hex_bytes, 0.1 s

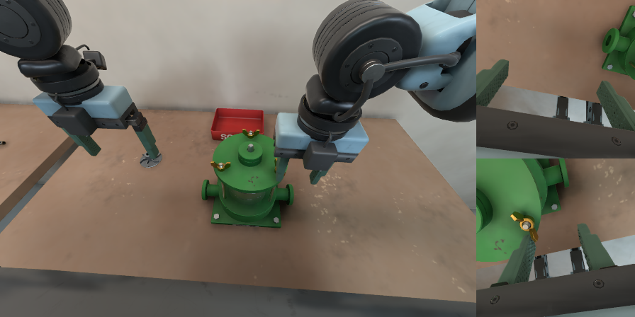R 110 269 184, 0 100 1, 99 0 -10, 53. L -225 251 231, 0 100 -1, 100 0 -6, 110. Base. Camera 483, 0 77 64, 100 0 0

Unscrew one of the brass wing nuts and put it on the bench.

8828398008047FD82985E800800800800800800000800800800
